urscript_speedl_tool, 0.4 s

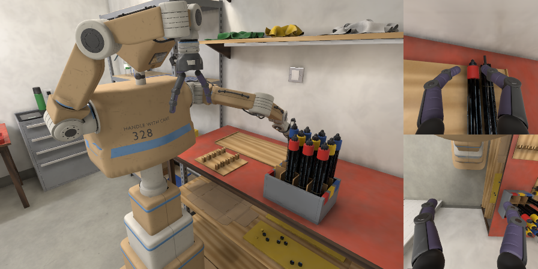R -37 177 678, 0 100 0, 73 0 68, 126, tips 0 -74 146, 0 74 147. L 553 559 1168, 69 66 31, 64 -36 -68, 40, tips 0 29 146, 0 -28 147. Base. Camera 1447, -1 39 92, 100 4 0

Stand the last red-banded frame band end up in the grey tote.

speedl(in_tool([0.000, 0.005, 0.001, 0.00, 0.00, 0.00]), a=5) # right
rq_move(0) # right
set_thumb([0.000, 0.000, 0.000]) # right
set_index([0.000, 0.000, 0.000]) # right
speedl(in_tool([-0.023, 0.007, 0.049, -0.01, -0.03, 0.00]), a=5) # left
rq_move(175) # left
set_thumb([0.000, 0.000, 0.000]) # left
set_index([0.000, 0.000, 0.000]) # left
set_base([0.000, 0.000, 0.000])
